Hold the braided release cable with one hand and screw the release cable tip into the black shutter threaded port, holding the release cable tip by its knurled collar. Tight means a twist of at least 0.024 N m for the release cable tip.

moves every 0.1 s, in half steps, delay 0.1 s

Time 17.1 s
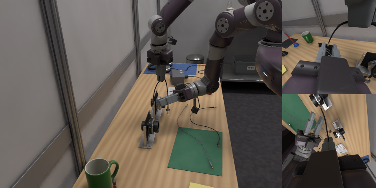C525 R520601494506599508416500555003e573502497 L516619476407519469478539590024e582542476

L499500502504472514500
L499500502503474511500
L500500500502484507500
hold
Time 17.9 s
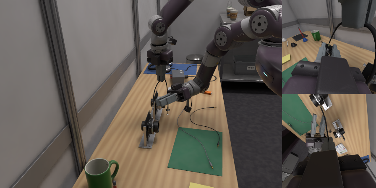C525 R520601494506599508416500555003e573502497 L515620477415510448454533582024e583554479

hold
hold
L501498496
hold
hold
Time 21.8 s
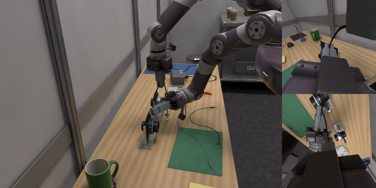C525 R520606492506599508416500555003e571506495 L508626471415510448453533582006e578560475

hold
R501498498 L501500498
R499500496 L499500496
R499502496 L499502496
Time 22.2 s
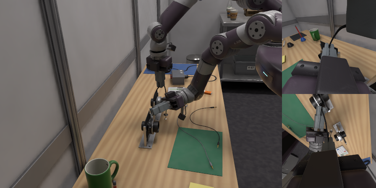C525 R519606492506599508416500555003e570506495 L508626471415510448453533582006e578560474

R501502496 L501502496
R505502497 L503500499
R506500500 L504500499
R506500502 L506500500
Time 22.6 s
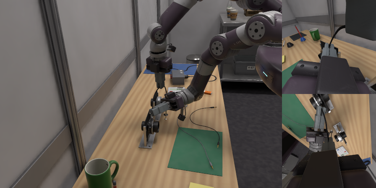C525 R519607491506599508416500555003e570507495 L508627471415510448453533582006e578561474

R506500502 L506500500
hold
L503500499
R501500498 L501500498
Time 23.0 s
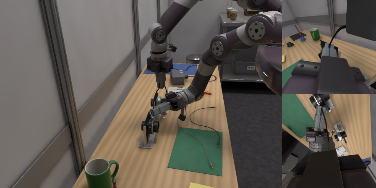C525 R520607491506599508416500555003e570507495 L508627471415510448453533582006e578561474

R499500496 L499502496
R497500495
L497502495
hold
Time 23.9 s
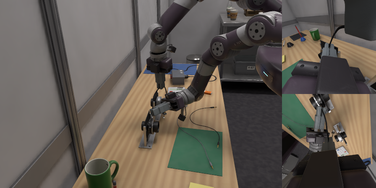C525 R520608491506599508416500555003e570507495 L508627471415509448453533582006e578561474

hold
R501498498
hold
hold
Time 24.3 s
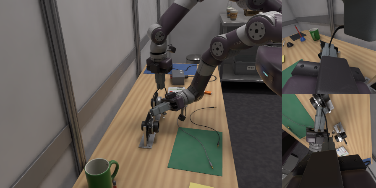C525 R519608491506599508416500555003e570508495 L508627471415510448454533582006e578561474

L502502494
hold
hold
R503496499 L503498499
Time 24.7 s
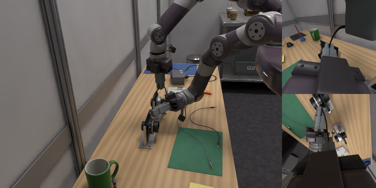C525 R519608491506599508416500555003e570508495 L508627470415510448454533582005e578561474

R502494501
R504492501 L504490501
hold
R503494497 L502488501
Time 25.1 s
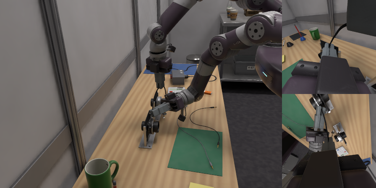C525 R519607491506599508416500555003e570507495 L508627470415511448454533582006e578561474

R499496496 L499494496
R499500496 L497500495
R499504497 L499504496
R503502499 L503502499
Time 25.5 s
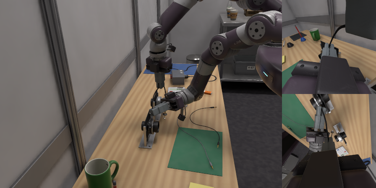C525 R519607491506599508416500555003e570507495 L507627470415510448453533582006e578560474

R506500500 L506502500
R506500502 L508502500
R506500502 L508502500
R506500500 L504502499
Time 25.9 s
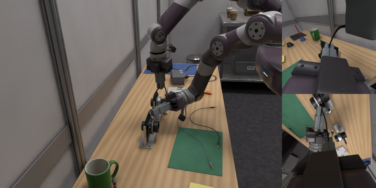C525 R519608491506599508416500555003e570507495 L508627471415510448453533582006e578561474

hold
R501500498 L501502496
R497500497 L499502496
R497500495 L497504495
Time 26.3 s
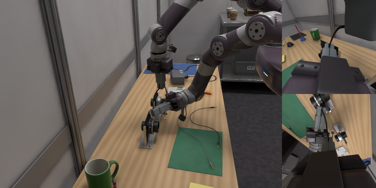C525 R520608491506599508416500555003e570507495 L508627471415509448453533582006e578561474

L498504493
R499500496
hold
hold
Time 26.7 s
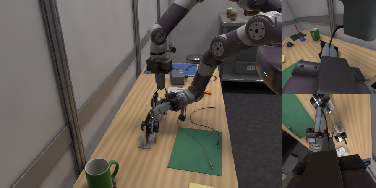C525 R520608491506599508416500555003e570508495 L508627471415509448453533582006e578561474

R501498498
hold
hold
hold
R503496499 L499502496
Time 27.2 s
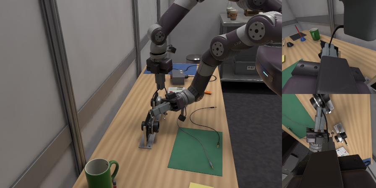C525 R519608491506599508416500555003e570508495 L508627471415509448453533582006e578561474

R502494501 L501500498
hold
R500498500 L499498497
R501498498 L499498496
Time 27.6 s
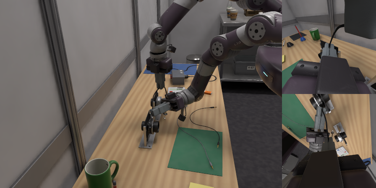C525 R519608491506599508416500555003e570507495 L508627471415510448453533582006e578561474

L501498496
hold
R501498498 L501498498
hold
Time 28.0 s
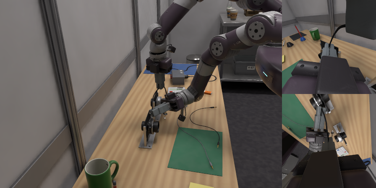C525 R519608491506599508416500555003e570507495 L508627470415510448454533582006e578561474

R501496496 L501496496
L499496496
R501498498 L499498497
hold
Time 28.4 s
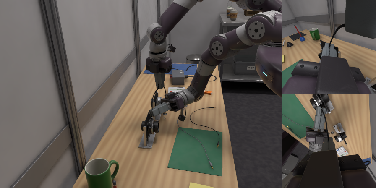C525 R519607491506599508416500555003e570508495 L508627470415510448454533582006e578561474

L499496496
L499498496
R503500497 L499500496
R503502497 L501502496
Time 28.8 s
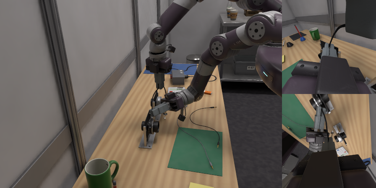C525 R519608491506599508416500555003e570508495 L508627470415510448454533582006e578561474

R503502499
L501500496
L501498496
R503498497
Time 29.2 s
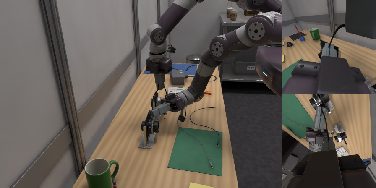C525 R519608491506599508416500555003e570508495 L508628470415510448454533582006e578562474

hold
hold
hold
L501498498498518493500
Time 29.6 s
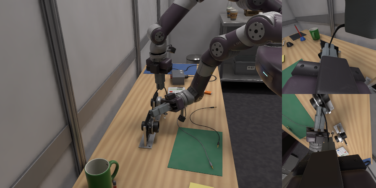C525 R519608490506599508416500555003e570508495 L508628470415510448454533582006e578562474

L498500499495538484500
L498500499496542480500
L498498499495540482500
L498500499493540481500
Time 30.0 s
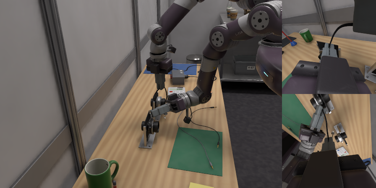C525 R519608490506599509416500555003e570508495 L508628471406520473482539590006e576552472

L497500501493542481500
L497500501493542481500
L497500501493542481500
L497500501495542482500
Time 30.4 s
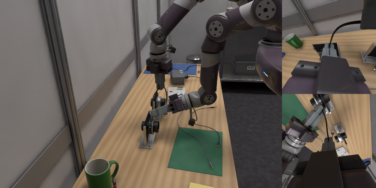C525 R519608490506599509416500555003e570508495 L508628471405532500515542590006e571541464

L497500501495540482500
L497500501493542481500
L497500501493542481500
L497500501493542483500
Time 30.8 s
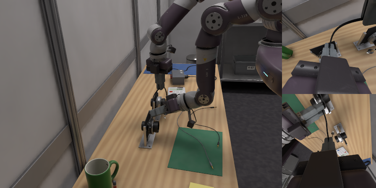C525 R519608490506599509416500555003e570508495 L508628471417547530550539578006e563532451

L499500502495542484500
L499500502495542484500
L499500502493542483500
L499500502493542483500
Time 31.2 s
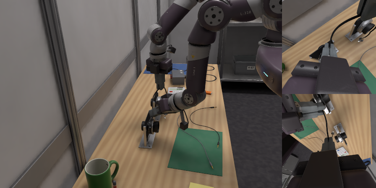C525 R519608490506599509416500555003e570508495 L509629472443561555581529551006e556526437

L499500502495542484500
L499500502495542484500
L501500503494542486500
L501500503496540486500
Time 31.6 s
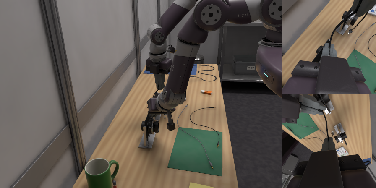C525 R519608490506599509416500555003e570508495 L509629472475569567597516520006e550524428

L501500503497540484500
L501500503497542484500
L501500503496540486500
L501500503496524492500
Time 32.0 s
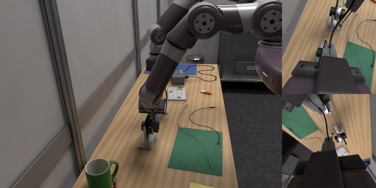C525 R519608490506599509416500555003e570508495 L510629472508573568599502487006e546528426

hold
hold
hold
hold
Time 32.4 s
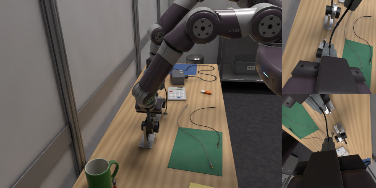C525 R519608490506599509416500555003e570508495 L510629472513573567598500481006e545532426

L502500501500500500510
L502500501500500500506
hold
L497492497
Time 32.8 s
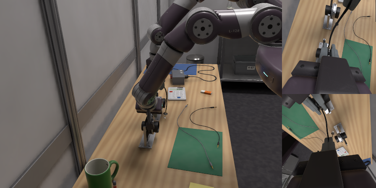C525 R519608490506599509416500555003e570508495 L510629472514573567598500480012e545532426

L499482489
L501480490505480510500
L504484495507450523500
L508490496506436529500
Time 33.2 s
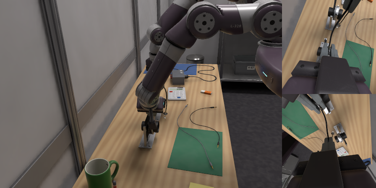C525 R519608490506599509416500555003e570508495 L509626471502572570600506492012e545528425

L509498497506438527500
L508500500506438527500
L505500504506434529500
L503502505507430531500
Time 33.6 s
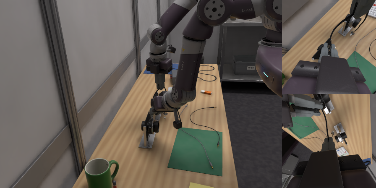C525 R519608490506599509416500555003e570508495 L511626470460566564591523534012e553521429

L503502505508424534500
L503500505507416538500
L505500506508410542500
L504500508509406545500
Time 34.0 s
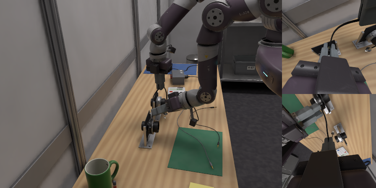C525 R519608490506599509416500555003e570508495 L510627470418549530551539577012e563529450

L505498510510404547500
L504500508510410543500
L499504502510422535500
L497504497507450523500
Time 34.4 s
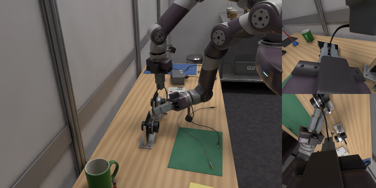C525 R519608490506599508416500555003e570508495 L510627471407518468477539589012e578551473

L494502494503480509500
L494498494
hold
hold
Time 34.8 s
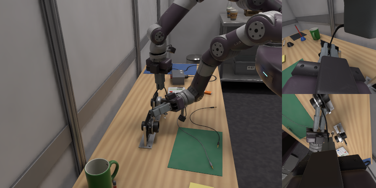C525 R519608490506599508416500555003e570508495 L508628470415510448454534582012e578561474

hold
hold
hold
hold
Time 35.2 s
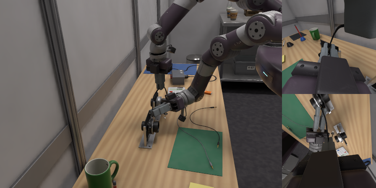C525 R519608490506599508416500555003e570508495 L508628470415510448454534582012e578561474

L501498498500500500488
hold
L503498499
hold
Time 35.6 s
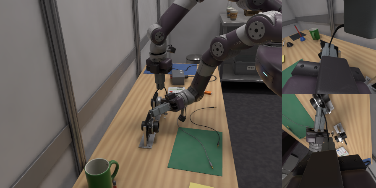C525 R519608490506599508416500555003e570508495 L508628470415510448454534582006e578561474

L503498499501506498500
L500496500497526489500
L499496502495544482500
L499496502494550479500
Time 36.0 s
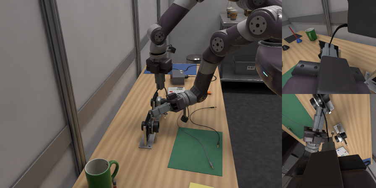C525 R519608490506599508416500555003e570508495 L508628471411513457464536586006e578557473

L497496501494550477500
L497496501493548477500
L497496501492548479500
L497498501493548481500
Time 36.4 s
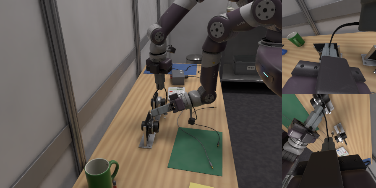C525 R519608490506599509416500555003e570508495 L508628471406533499513542590006e573542466

L497498501494550479500
L497498501492552479500
L497498501492550479500
L499498502494550479500
